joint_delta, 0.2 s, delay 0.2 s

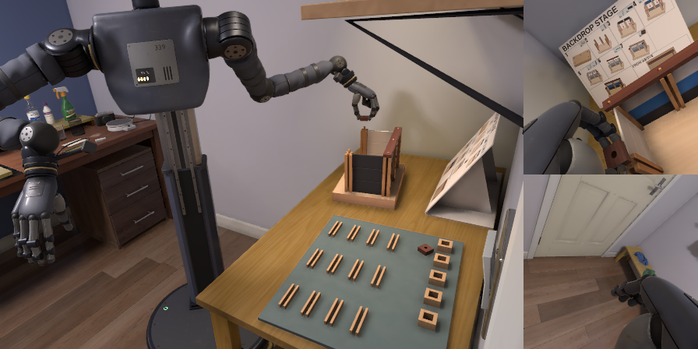R joints 55 58 -79 123 30 -71 73, 483 -208 252, 0 0 -100, 100 0 0, 96, tips 15 -12 123, 21 106 124, 4 106 125, -13 107 122, -28 104 102. L joints -48 13 103 81 67 -70 -35, -153 708 239, 2 2 -100, -46 -89 -2, 24, tips 15 -26 124, 24 -65 125, 6 -65 125, -10 -43 56, -22 -41 51. Torso joints 852. Base. Camera 1176 178 664, -90 7 -42, 12 99 -9

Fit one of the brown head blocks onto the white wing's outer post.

R500501500501500500500500 L508499493476500517476485t502484496i499508498m500507497r500500500l500500500
